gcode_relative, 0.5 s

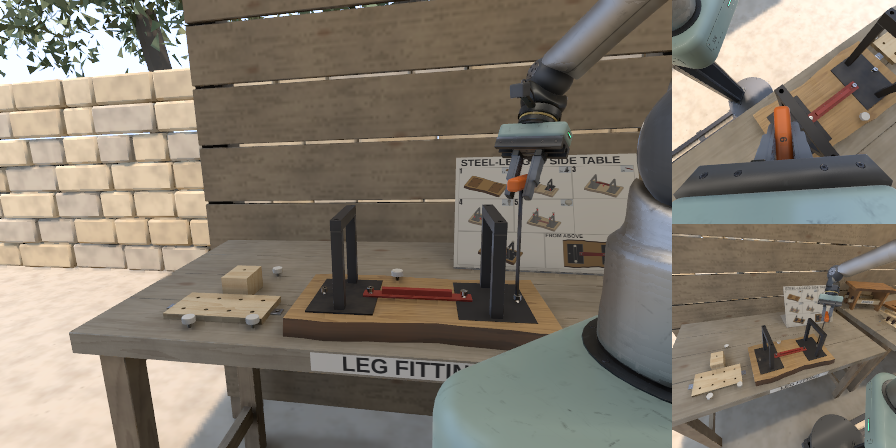R 398 -231 237, -16 49 -86, 95 30 0, 19. Camera -85 379 355, 86 -45 -22, -47 -88 -4

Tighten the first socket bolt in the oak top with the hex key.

G91 G1 X1.5 Y-0.2 Z4.0 A0.1 B0.1 C-10.7 S0.3
